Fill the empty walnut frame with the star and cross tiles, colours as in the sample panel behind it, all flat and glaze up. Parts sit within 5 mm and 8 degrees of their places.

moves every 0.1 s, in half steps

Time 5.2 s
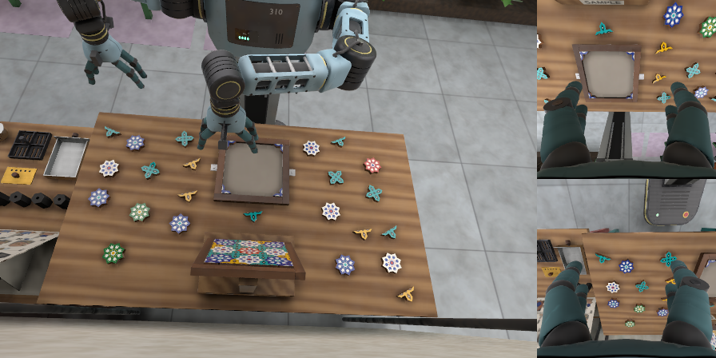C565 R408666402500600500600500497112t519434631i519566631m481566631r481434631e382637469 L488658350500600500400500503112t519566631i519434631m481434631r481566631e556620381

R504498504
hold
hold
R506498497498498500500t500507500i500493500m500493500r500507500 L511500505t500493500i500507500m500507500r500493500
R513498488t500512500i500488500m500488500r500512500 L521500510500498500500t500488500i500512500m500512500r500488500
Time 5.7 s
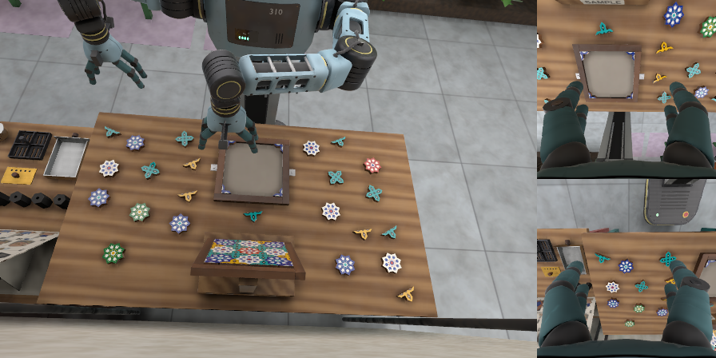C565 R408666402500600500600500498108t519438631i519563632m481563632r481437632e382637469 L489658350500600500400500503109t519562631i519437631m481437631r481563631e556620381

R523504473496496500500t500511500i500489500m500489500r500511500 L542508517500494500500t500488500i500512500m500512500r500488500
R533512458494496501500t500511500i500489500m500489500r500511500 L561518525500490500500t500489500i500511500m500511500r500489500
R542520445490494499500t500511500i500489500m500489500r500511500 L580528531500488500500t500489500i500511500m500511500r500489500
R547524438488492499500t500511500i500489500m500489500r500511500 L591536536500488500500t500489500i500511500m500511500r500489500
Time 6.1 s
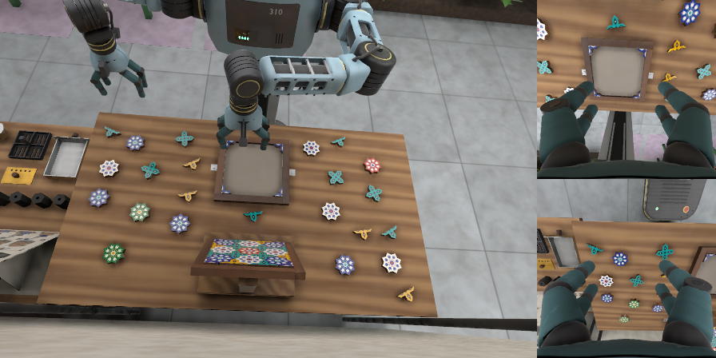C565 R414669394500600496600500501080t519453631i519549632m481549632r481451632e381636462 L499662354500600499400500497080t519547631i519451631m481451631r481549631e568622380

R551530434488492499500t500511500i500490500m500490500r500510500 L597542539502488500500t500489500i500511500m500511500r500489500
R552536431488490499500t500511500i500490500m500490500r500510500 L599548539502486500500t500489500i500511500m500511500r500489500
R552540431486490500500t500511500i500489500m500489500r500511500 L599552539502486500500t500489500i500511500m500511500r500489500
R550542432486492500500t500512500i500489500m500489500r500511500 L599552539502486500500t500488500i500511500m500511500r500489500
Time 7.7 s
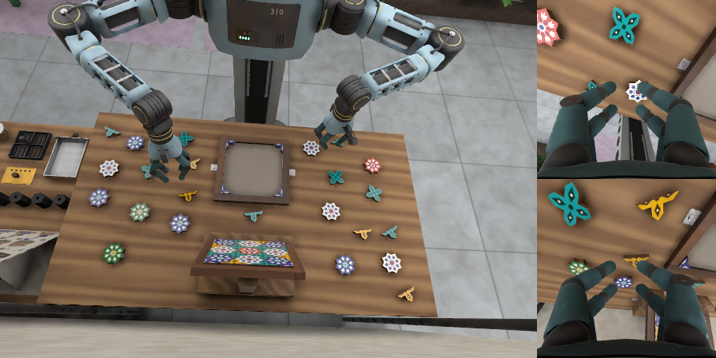C565 R449698343506595471598500522026t519479631i519521631m481521631r481479631e390639414 L567698380500600500406500465027t519522631i519479631m481479631r481521631e630638421

R545540436488492497500 L589548538500488500500
R542538443488492497500 L580546533500488498500
R533532452490494497500 L566540529500490498500
R524528465492496499500 L551532520
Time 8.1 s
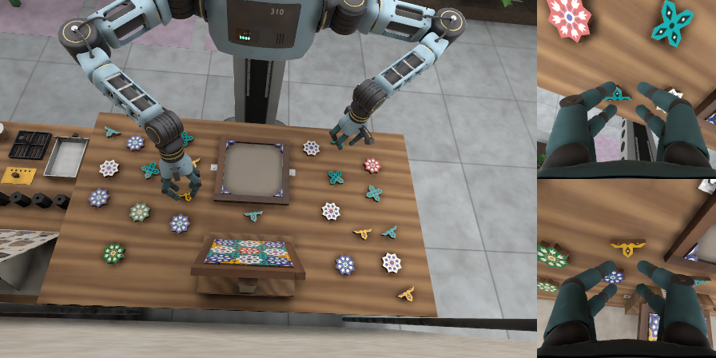C565 R456704333509594466597500526027t519479631i519522631m481522631r481478631e396642406 L581706385499600500409499458027t519522631i519479631m481479631r481521631e634638437

R515522476494498499500 L532524514500496498500
R507518487 L517520510
R504514496 L509514505500498500500
R500510500 L502510502
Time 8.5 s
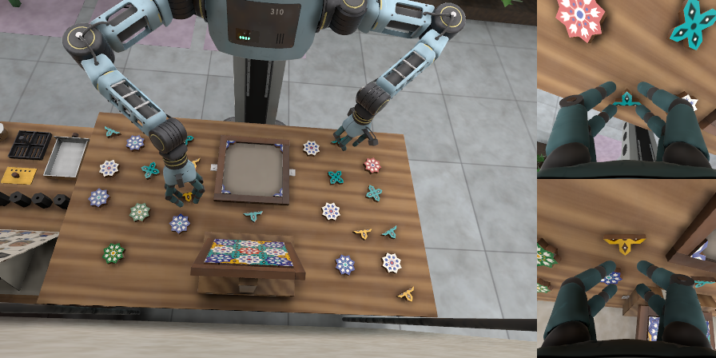C565 R458708330510593464596500526027t519479631i519522631m481522631r481478631e399644404 L584710386500600500410500457027t519522631i519479631m481479631r481521631e635637441

L500506502
R498504502 L498504502
hold
hold
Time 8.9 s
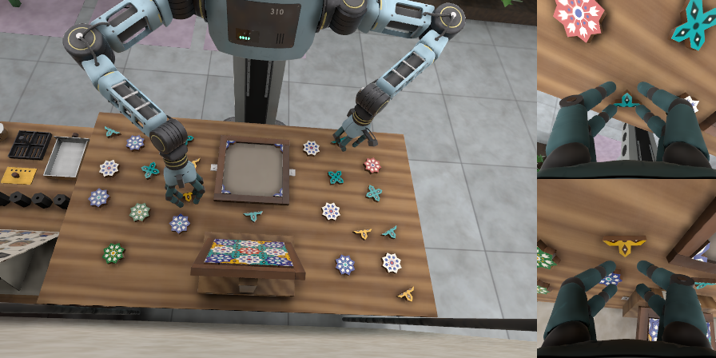C565 R458709330510593464596500526027t519479631i519522631m481522631r481478631e399645404 L584710386500600500410500457027t519522631i519479631m481479631r481521631e635637441

hold
hold
hold
R498498500
R496498500 L498498504
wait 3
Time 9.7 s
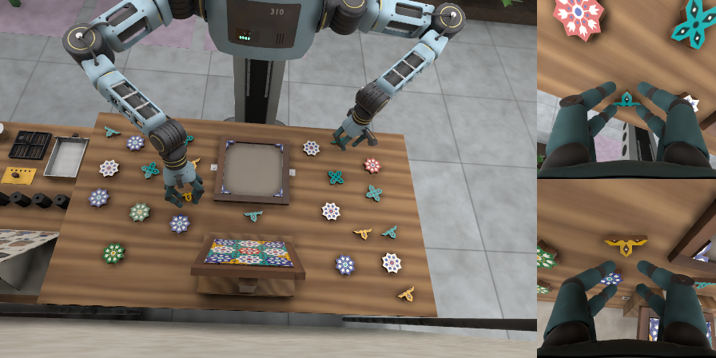C565 R457708330510593464596500526027t519479631i519522631m481522631r481478631e399645404 L584710387500600500410500457027t519522631i519479631m481479631r481521631e635637442

L500516500
L500532500
L500540500
L498536502t500496501i500505500m500505500r500495500
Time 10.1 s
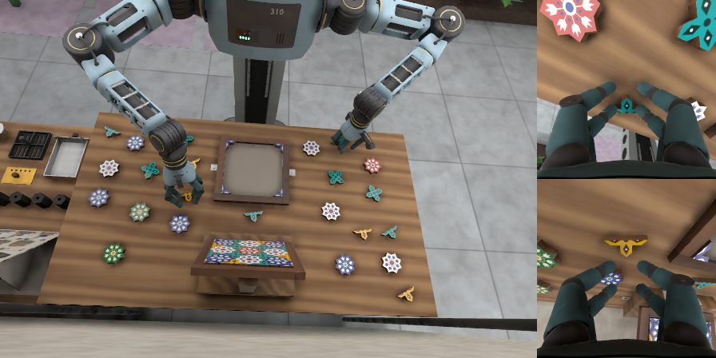C565 R457709330510593464596500526027t519479631i519522631m481522631r481478631e399645404 L584716386500600500410500457027t519522631i519479631m481479631r481521631e635638440

L500524502
L498514502t500495500i500505500m500505500r500495500
Lt500494500i500505500m500505500r500495500
L498504502t500494500i500505500m500505500r500495500
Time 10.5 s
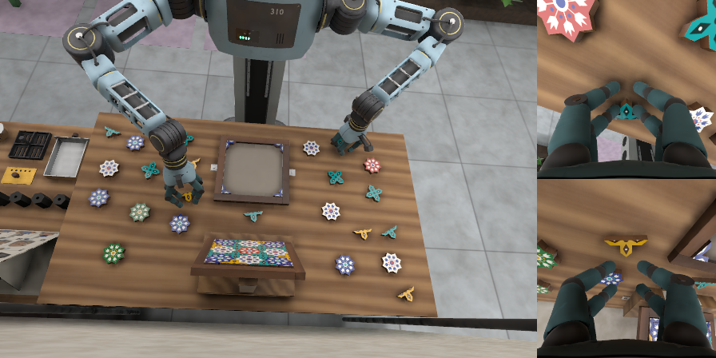C565 R457708330510593464596500526027t519479631i519522631m481522631r481478631e399645404 L584718386500600500410500457014t519515631i519485631m481484631r481516631e635639439

Lt500494500i500505500m500503500r500495500
Lt500494500i500505500m500500499r500500499
L500500502t500494500i500505500
Lt500494500i500505500
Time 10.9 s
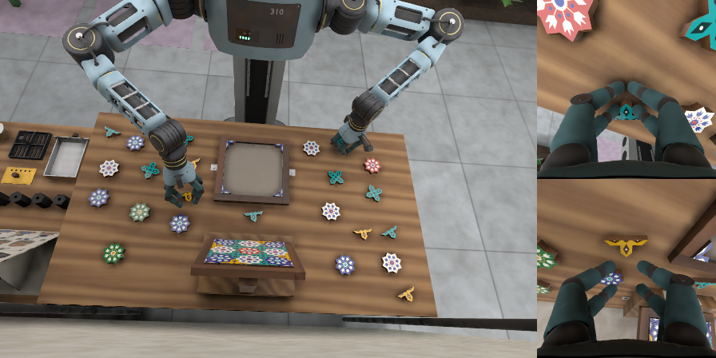C565 R457709330510593464596500526027t519479631i519522631m481522631r481478631e399645404 L584718386500600500410500457001t519508631i519490631m481484631r481516631e635639439

Li500505500m500501500
Lt500498499i500502499m500502500r500498500
Lt500496498i500507497m500507498r500492498
Li500506497r500493498
Lt500498499i500504498m500505499r500495499
L500496502m500504498
L498486502
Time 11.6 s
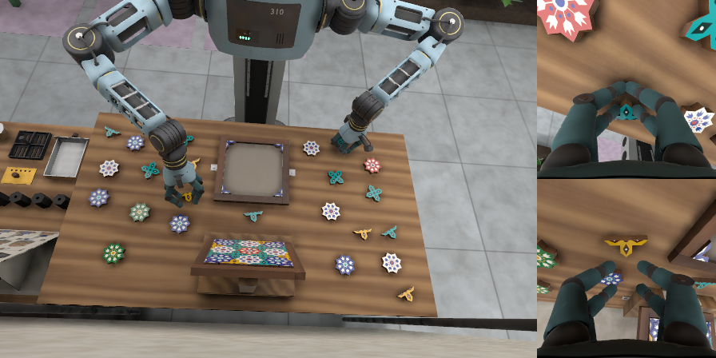C565 R457709330510593464596500526027t519479631i519522631m481522631r481478631e399645404 L584718386500600500410500457000t519506631i519493631m481485631r481515631e635639439

L496472500r500496498
L486458500500502500500
L470452498500506500500
L439456495500510500500
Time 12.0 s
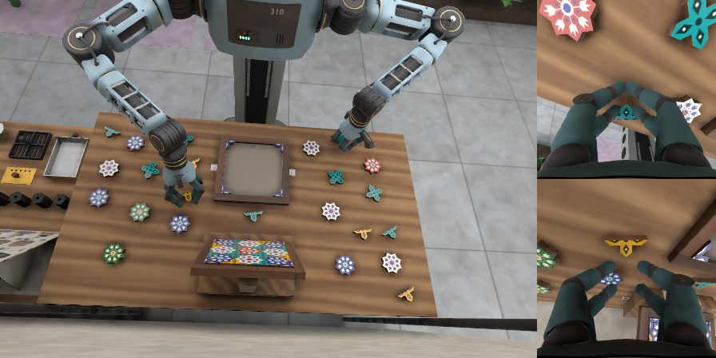C565 R457708330510593464596500526027t519479631i519522631m481522631r481478631e399645404 L582712386500600500409500458000t519506631i519493631m481485630r481515631e635638439

L406466491500514500500e482512412
L376480488500518500500
L357490486500522500500
L347496486500524500500
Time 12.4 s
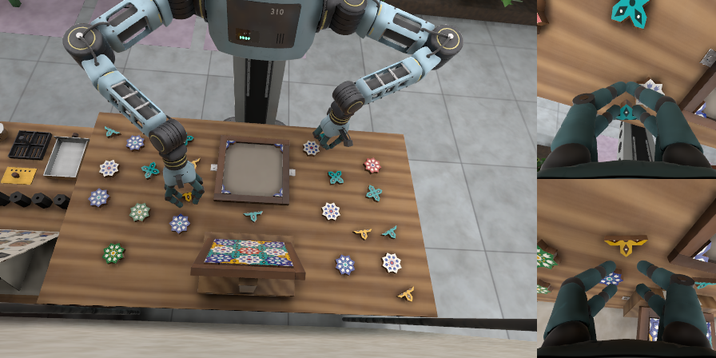C565 R457709330510593464596500526027t519479631i519522631m481522631r481478631e399645404 L563708384500600500405500467000t519506631i519493631m481485630r481515631e629641420

L345498486500524500500
L343498486500526502500e381518363
L344498488500526502500i500503498
L341498486498524502500
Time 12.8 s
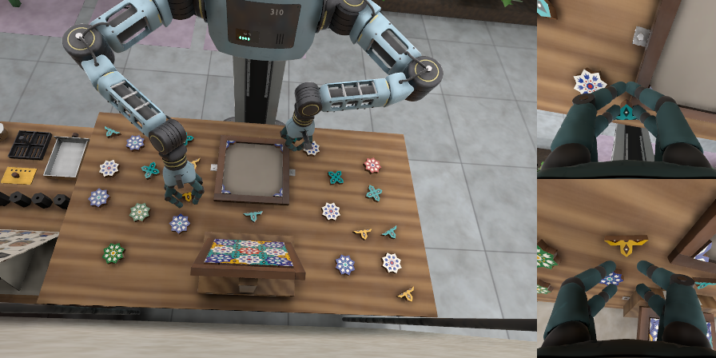C565 R457709330510593464596500526027t519479631i519522631m481522631r481478631e399645404 L536708381501600501402501482000t519506631i519493631m481485630r481515631e610645395

L343498486498524502500
L353500487498522502500t500498499
L370502489498520504500
L394504492498516504500
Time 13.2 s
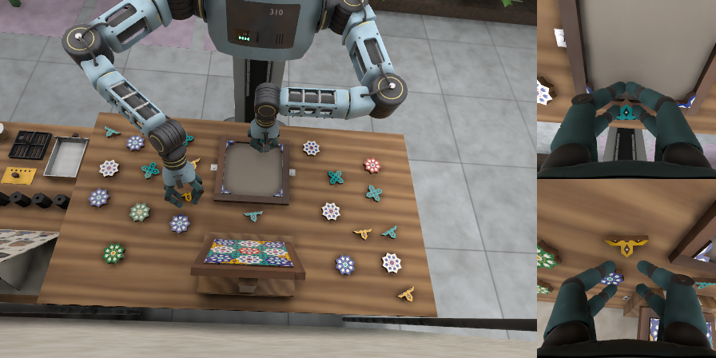C565 R457709330510593464596500526027t519479631i519522631m481522631r481478631e399645404 L510708378501600500400501496000t519505631i519492630m481485630r481515631e585647382

L421506493498512504500
L449508496498508502500
L471510497498506502500
L488512499
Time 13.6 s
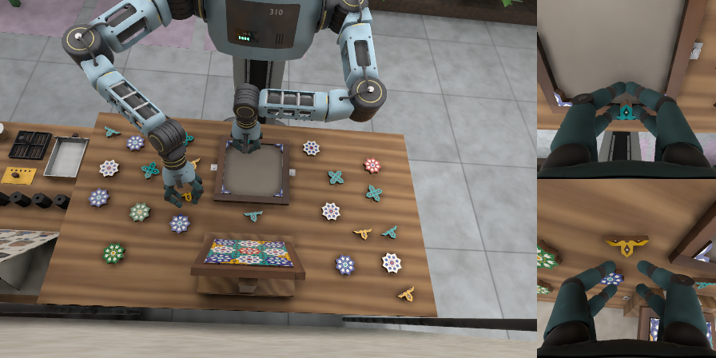C565 R457709330510593464596500526027t519479631i519522631m481522631r481478631e399645404 L499709377501600500400501502000t519505631i519492630m481485630r481515631e574648380

L496510500
L500508502500500502500
L502504502
hold
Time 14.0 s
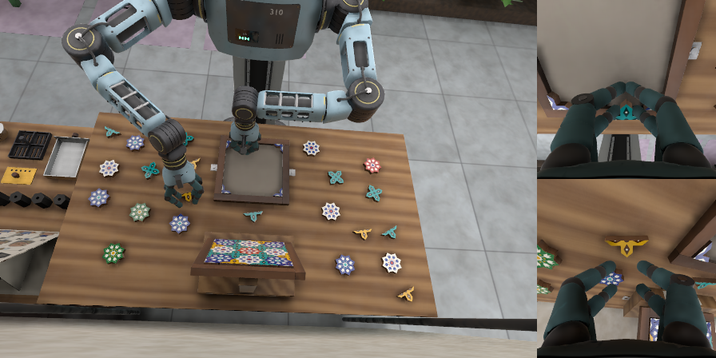C565 R457709330510593464596500526027t519479631i519522631m481522631r481478631e399645404 L498711377500600500400500503000t519505631i519492630m481485630r481515631e574649380

hold
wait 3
L504498502
hold
hold
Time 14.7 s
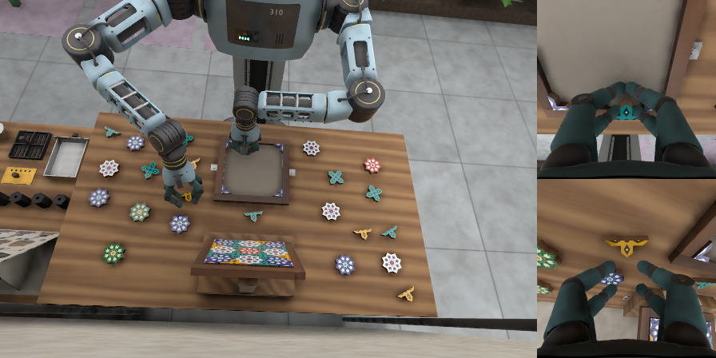C565 R457709330510593464596500526027t519479631i519522631m481522631r481478631e399645404 L498711377500600500400500503000t519505631i519492630m481485630r481515631e574649380

L502500502
hold
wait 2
R502516502 L500504502
R502534502500498500500 L500508502
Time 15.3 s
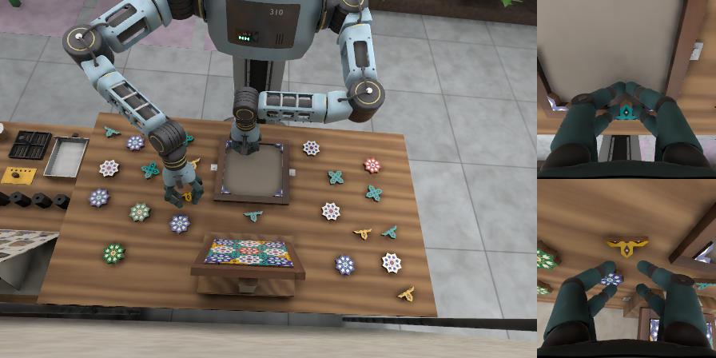C565 R457710330510593464596500526027t519479631i519522631m481522631r481478631e399645404 L498712377500600500400500503000t519505631i519492630m481485630r481515631e574649380

R502542504 L500514502
R502536504t500505500i500496500m500496500r500504500e505506495 L502516502
R502522502e505504495 L502518502
R502512502t500505500i500496500m500496500r500504500e505504495 L502518502
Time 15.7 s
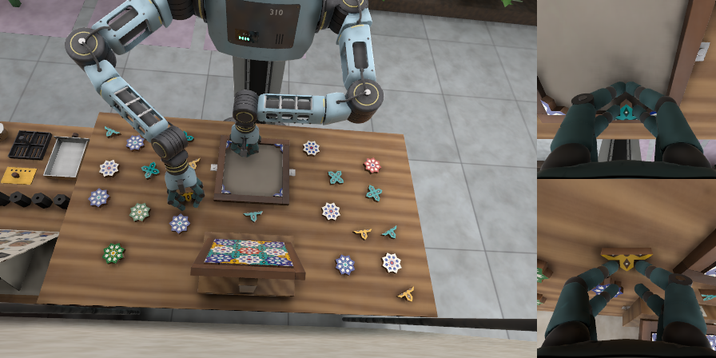C565 R457716330510593464596500527020t519483631i519519631m481519631r481481631e399647404 L498715377500600500400500503000t519505631i519492630m481485630r481515631e574651381

R502506502t500505500i500496500m500496500r500504500e504504498 L502514502
Rt500505500i500496500m500496500r500504500 L502510502
Rt500505500i500496500m500496500r500504500 L502506502
Rt500499500i500501500m500496500r500504500 Lt500499499m500504499r500496499
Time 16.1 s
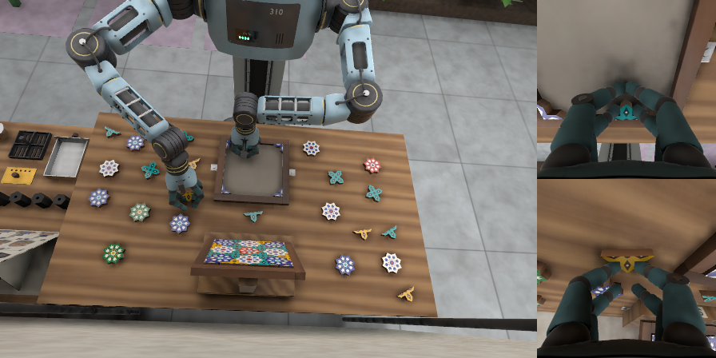C565 R457717330510593464596500527014t519486632i519517631m481514631r481486631e400647404 L498716377500600500400500503000t519505631i519492630m481485630r481515631e574651381

Rm500496501r500504501 Lt500503500i500499500m500502500r500498500
Rm500496501r500504501 L502496502t500510500i500492500m500498500r500502500
R502500502m500495500r500505500 Lt500514500i500488500m500495500r500505500
Rm500494500r500506500 L500492502i500489501m500495500r500505500
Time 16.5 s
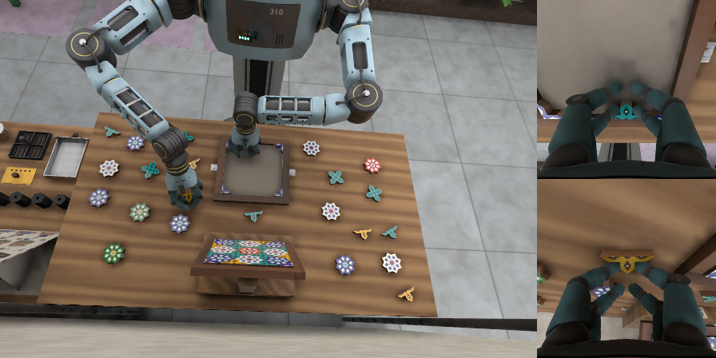C565 R457717330510593464596500527017t519485631i519518631m481510631r481490631e400647404 L498716377500600500400500503016t519516631i519485630m481482631r481518631e574651381

Rm500494500r500506500 L500482502
Rt500503499i500496499m500496498r500504498 L504470502t500504500i500495500m500497500r500503500
Rt500507498i500490497m500492496r500508496 L516458498500496500500i500497500
R502496502i500491497m500493496r500507496 L536454494500490500500m500499500
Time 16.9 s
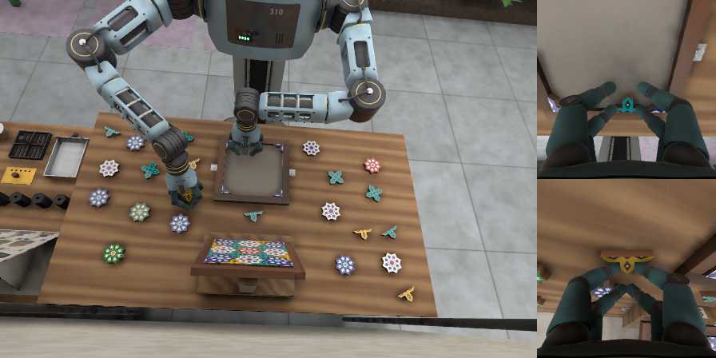C565 R457717330510593464596500527013t519486631i519516631m481506631r481494631e400647403 L499711377500600500400500501027t519522631i519479631m481478631r481521631e575649381

R502484502i500492498 L567462484500478500500
R502470504 L600478476500466500500
R509458511500492500500 L631492469500454500500
R519452522500482500500i500491497m500493497r500507497 L653498464500448498500
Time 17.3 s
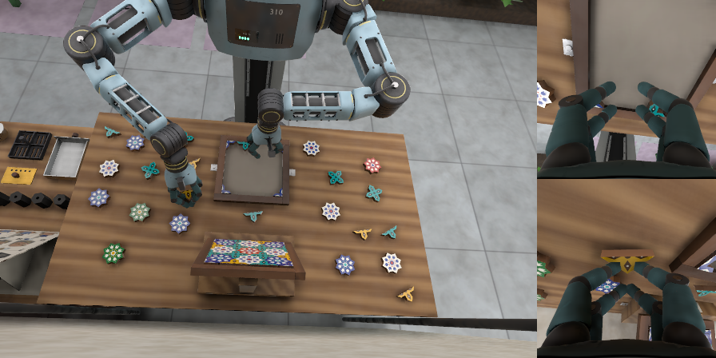C565 R458712331511593464596500530013t519487631i519516631m481506631r481494631e399646404 L517707372499600499402499480028t519522631i519478631m481478631r481522631e590647384

R535454544500462500500 L665500461502444498500
R552464564500442500500t500507498i500489496m500491496r500509496 L667500460502442498500
R568478585500424500500t500508497i500488495m500490495r500510495 L667500460502442498500
R580490595500412500500t500509497i500486495m500488494r500512494 L665500461500442498500
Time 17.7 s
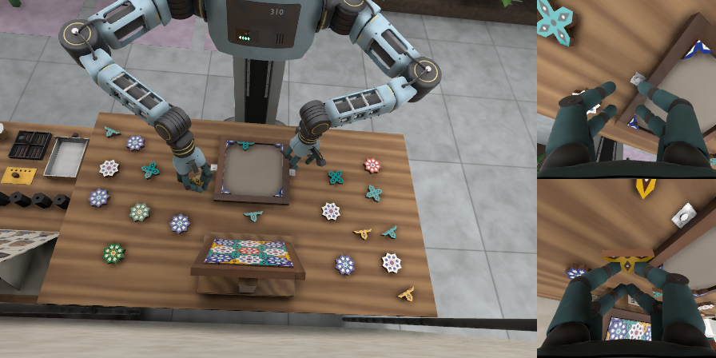C565 R467706343522593470579501561013t519487631i519516631m481506630r481494630e396644407 L545707365499600500414499448028t519522631i519478631m481478631r481522631e612645397

R586496603500404500500t500509496i500484494m500487493r500513493e502498498 L655502462500446498500
R587500605502402500500t500510496m500486493r500514493e509498489 L641504465500452498500
R582502599502408500500e514500482 L616504472500460498500
R573504590502416500500i500484493 L588506480500470498500
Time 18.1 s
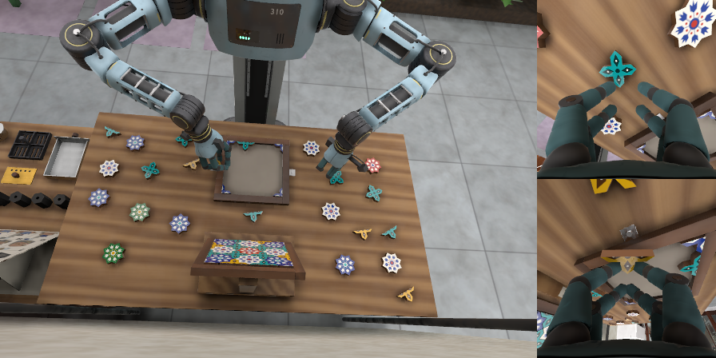C565 R482706360535593487535501594012t519487631i519516631m481506630r481494630e397644406 L569708359499600500432499426028t519522631i519478631m481478631r481522631e624643410

R559504574502432500500 L557508487500480498500
R547506557502448498500 L533510492500488498500
R531508539502466498500 L514510496
R517510524500480498500 L504510500
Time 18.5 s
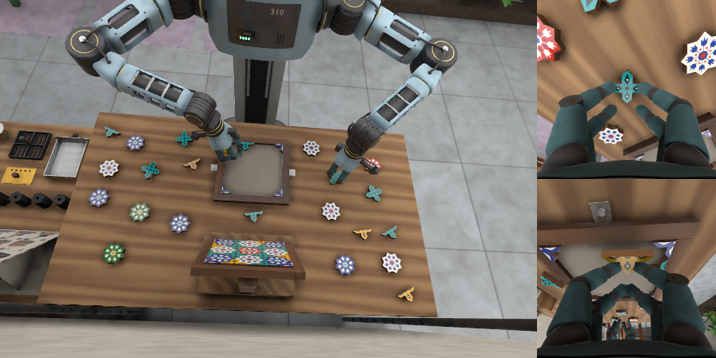C565 R490708370537593498505500600012t519487631i519516631m481506630r481494630e400645402 L575709357500600500438500422028t519522631i519478631m481478631r481522631e626643414

R507510511500490500500 L500506502
R503510506 L500504502
R500508502
hold
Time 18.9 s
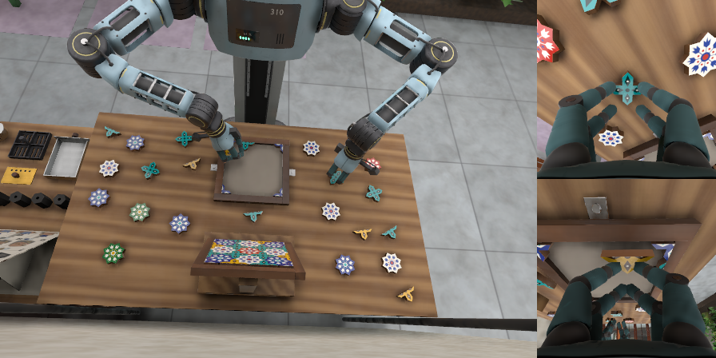C565 R491709370537593499502500600012t519487631i519516631m481506630r481494630e401646402 L575710357500600500438500422028t519522631i519478631m481478631r481522631e626643414

R498502502
L498498502
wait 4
L496498502
hold
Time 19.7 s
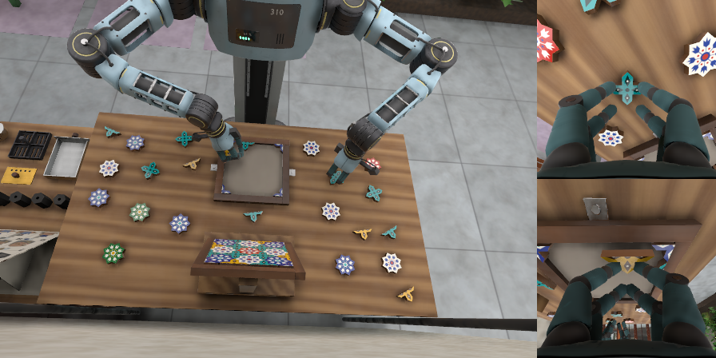C565 R491710371537593499502500600012t519487631i519516631m481506630r481494630e401646402 L575710357500600500438500422028t519522631i519478631m481478631r481522631e626643413

hold
hold
R492498501 L498516500
R486500502 L498534500
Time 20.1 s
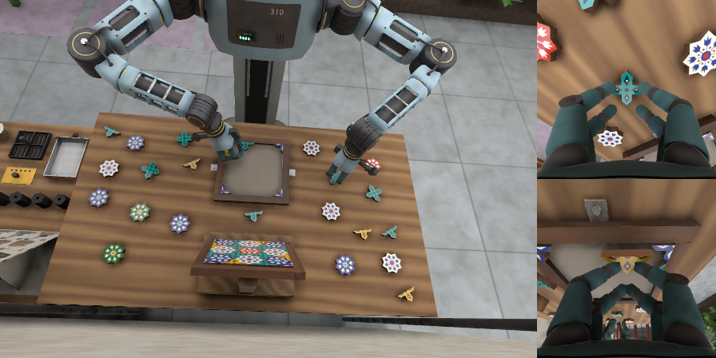C565 R490710370537593499503500600012t519487631i519516631m481506630r481494630e401646402 L574712357500600500438500422028t519522631i519478631m481478631r481522631e626643413

R486504502 L498540500e495506493
R492508501 L500536502t500496500i500505500m500504500r500496500
R498512502 L500524502
R500516502 L500514504t500496500m500504500r500496500
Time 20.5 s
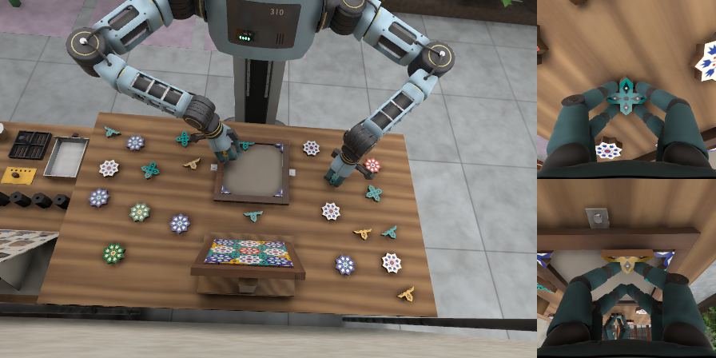C565 R489711370537593499502500600012t519487631i519516631m481506630r481494630e400646403 L574718357500600500438500422021t519519631i519482631m481481631r481519631e625645412

R504514502 L500506502t500496500i500505500m500504500r500496500
R506510501 Lt500496500i500505500m500504500r500496500
R508506501 L498502502t500496500m500504500r500496500
R508506503 Lt500501500i500499500m500504500r500498500
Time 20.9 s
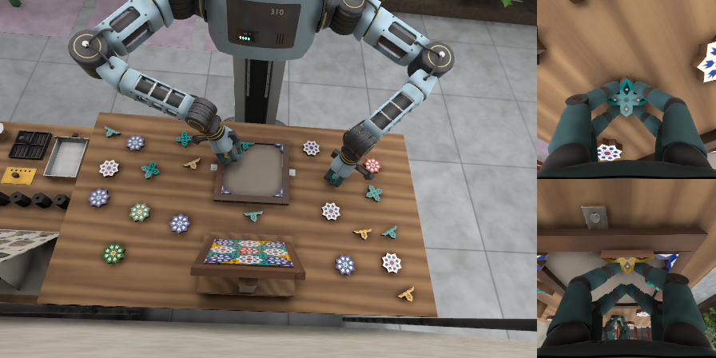C565 R490713370537593499502500600012t519487631i519516631m481506630r481494630e401647402 L574718357500600500438500422015t519516631i519485631m481484631r481516631e625645412

R506506501 Lt500498499i500505498m500504499r500496499
R504508502 Lt500494497i500512495m500510496r500490496
R502506502 Lt500489496i500517493m500515493r500484493
R502504502t500507497i500488495m500489495r500511495
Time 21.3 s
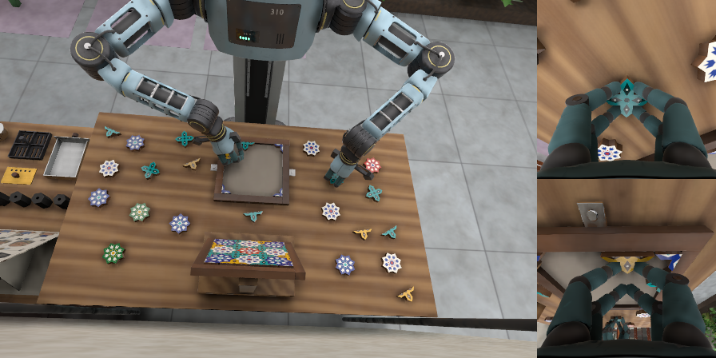C565 R491714370537593499502500600012t519487631i519516631m481506630r481494630e402648402 L574719357500600500438500422013t519515630i519486631m481486630r481515631e625645412

R500500502t500502499i500496498m500496498r500504498
R500498502t500499500i500501500m500501500r500499500 L500498502
R500496502t500497500i500503500m500503500r500497500
R500492502t500495500i500505500m500505500r500495500 L500496502
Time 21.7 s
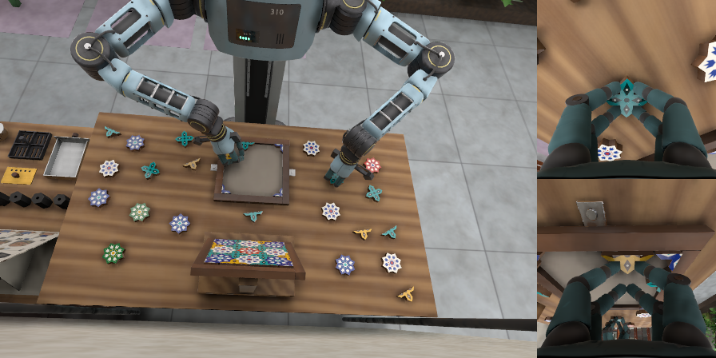C565 R491714370537593499502500600017t519485631i519518631m481508631r481492631e402648402 L574719357500600500438500422012t519515630i519486631m481486630r481515630e625645412

R498482502t500492500i500508500m500512500r500488500 L500486502
R496470500t500494500i500506500 L496472502
R486462498500496500500t500485500i500516500m500520500r500480500 L484458504500504500500
R469460492500492502500t500487500m500519500r500481500 L467450508500510500500
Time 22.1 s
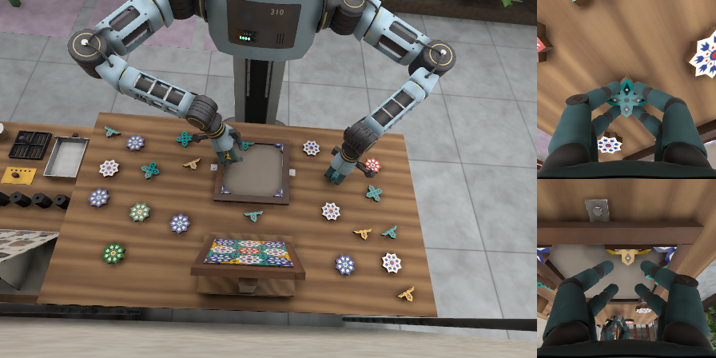C565 R490709370537593499501500600040t519473631i519529631m481523631r481477631e401646402 L573714357500600500437500423012t519515630i519486631m481486630r481515630e625644412

R437472477501482506500i500509500 L433454512500522500500
R405486465499474510500i500503500m500508500r500492500 L401464518500534500500
R376496454498464514500t500498500e471480530 L370478523500546500500
R357498446498458516500e475480527 L350490527500552500500
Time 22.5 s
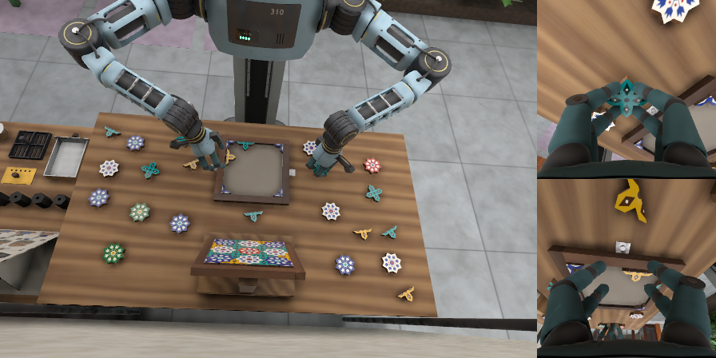C565 R473707363531595504485501599053t519466631i519535631m481534631r481466631e396643407 L556708360500600500422500438012t519515630i519486631m481486630r481515630e620644405

R346498443496456517500e479482525 L338496531500556500500
R342500442496454519500 L335498531500556500500
R340500442494454519500 L335498531500558502500e378508418
R342500444492454517500 L336498531500556502500
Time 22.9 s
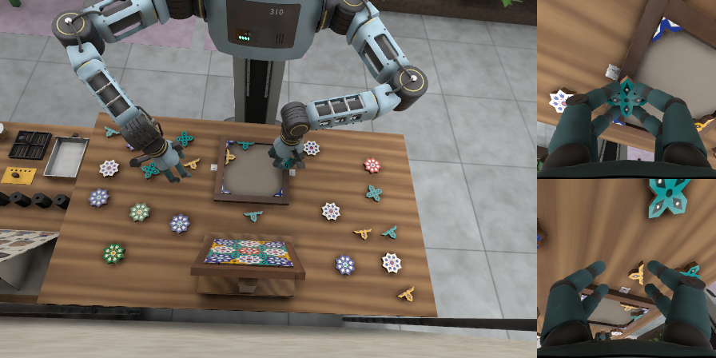C565 R445707353520598509458500591053t519465631i519535631m481534631r481466631e393641411 L527708365501600500405501468012t519515630i519486631m481486630r481515630e602646389

R342498444490456517500 L348500530500554502500
R342498444490456517500 L362502528500548502500
R342498444490454517500 L390504523500540502500
R344498444488454518500 L416506518500530502500
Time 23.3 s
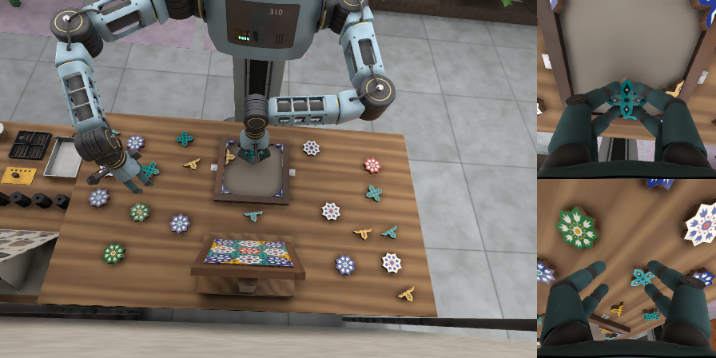C565 R417707343510599508435501576053t519465631i519535631m481534631r481466631e392640412 L503708369501600501400501496012t519515630i519486631m481486630r481515630e580647381

R355500446488458516500 L447508510498520502500
R370500453487462514500 L470510505
R395502462489470511500 L488510503498504502500
R420504471489476509500 L496508502
